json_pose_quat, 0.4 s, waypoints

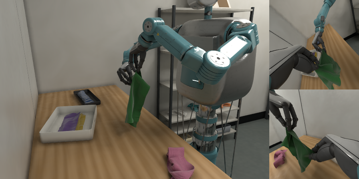R 454 -92 258, -13 73 -67, 97 24 8, 0, tips 15 40 125, 22 49 125, 4 48 125. L 461 29 347, 2 -4 -100, -34 94 -5, 0, tips 13 -43 123, 24 -53 125, 5 -54 125. Base. Camera 839 903 532, -37 -89 -29, -92 39 -2
{"right": {"position": [0.454, -0.092, 0.258], "rotation": [0.298, -0.550, -0.729, -0.277], "gripper": 0.000, "thumb": [0.015, 0.040, 0.125], "index": [0.022, 0.049, 0.125], "middle": [0.004, 0.048, 0.125]}, "left": {"position": [0.461, 0.029, 0.347], "rotation": [0.005, -0.171, 0.985, -0.022], "gripper": 0.000, "thumb": [0.013, -0.043, 0.123], "index": [0.024, -0.053, 0.125], "middle": [0.005, -0.054, 0.125]}, "base": [0.000, 0.000, 0.000]}

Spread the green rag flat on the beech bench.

{"right": {"position": [0.474, -0.098, 0.285], "rotation": [0.219, -0.569, -0.757, -0.236], "thumb": [0.018, 0.069, 0.113], "index": [0.019, 0.030, 0.117], "middle": [0.005, 0.041, 0.120]}, "left": {"position": [0.478, 0.042, 0.337], "rotation": [0.004, -0.069, 0.998, -0.011], "thumb": [0.018, -0.065, 0.113], "index": [0.020, -0.038, 0.118], "middle": [0.005, -0.046, 0.121]}}
